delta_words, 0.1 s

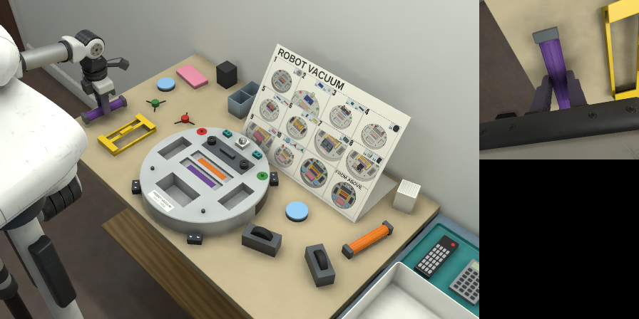R -409 1069 1257, 0 100 1, 62 1 -79, 24. Base. Camera 1906, 0 72 70, 100 0 0

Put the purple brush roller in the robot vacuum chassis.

R right 19 up 29 near 18 cw 5 close 9 B500500500
